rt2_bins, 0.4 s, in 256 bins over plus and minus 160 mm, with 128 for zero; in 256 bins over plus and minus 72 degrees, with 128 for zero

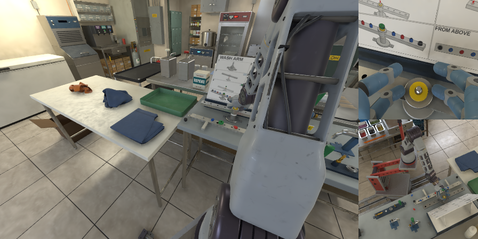R 699 -509 987, 56 -53 -63, -69 -73 0, 44, tips 18 -30 147, 18 30 147, -18 28 145, -18 -28 145. Base. Head -31 37. Camera 289 145 1388, 69 -41 -60, -52 -86 0

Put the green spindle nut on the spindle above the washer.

0 122 136 135 128 129 128 166 128 128 128 128 128 128 128 128 128 128 129 129 128 128 128 128 128
